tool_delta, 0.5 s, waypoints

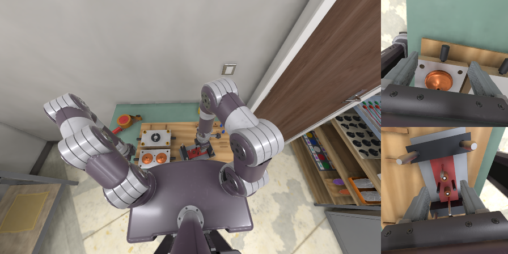R 70 778 295, 0 100 0, 31 0 -95, 57. L -378 824 236, 0 100 0, -3 0 100, 94. Base. Camera 916, 0 87 49, 100 0 0

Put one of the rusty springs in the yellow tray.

R500500500500500501500 L498500500500500499500 B501500500
